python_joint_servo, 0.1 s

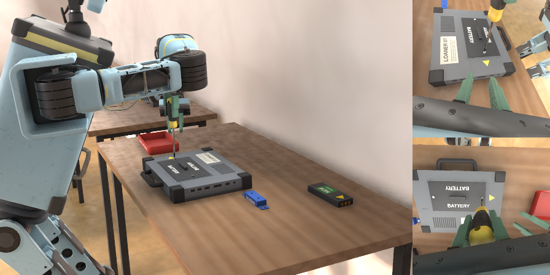R joints 117 -11 -85 86 -85 95 -108, 359 149 209, -3 -1 -100, -43 90 1, 33. L joints 40 65 -21 110 -65 80 -74, 383 277 119, -13 -75 -64, -99 17 0, 30. Torso joints 434. Base. Camera 173 -1448 584, 18 94 -28, 98 -20 -5
right.servo_j([2.038, -0.199, -1.477, 1.496, -1.488, 1.659, -1.882])
right.gripper.move(0.033)
left.servo_j([0.703, 1.142, -0.367, 1.927, -1.140, 1.402, -1.298])
left.gripper.move(0.030)
torso.move(0.434)
base.move(0.000, 0.000, 0.000)

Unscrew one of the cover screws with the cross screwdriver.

right.servo_j([2.061, -0.188, -1.500, 1.502, -1.456, 1.619, -1.371])
right.gripper.move(0.000)
left.servo_j([0.702, 1.143, -0.366, 1.928, -1.140, 1.401, -1.298])
